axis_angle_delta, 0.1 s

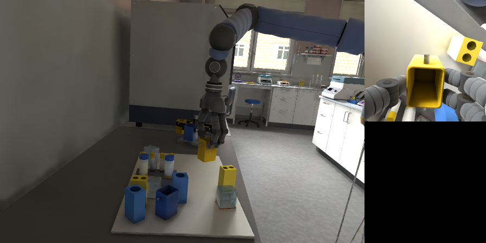R 768 -107 182, 1 0 -100, -48 88 0, 41, tips 0 -32 176, 15 31 178, -15 31 178. Base. Camera 922 786 463, -6 -97 -24, -100 4 7

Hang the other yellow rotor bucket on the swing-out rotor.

position: -0.9 -4.4 1.4; rotation: 0.00 0.05 -1.00 12.8; gripper: 2.6; thumb: 0.0 1.4 -0.4; index: 0.0 -1.1 -0.3; middle: 0.0 -1.2 -0.3
base: 0.0 0.0 0.0
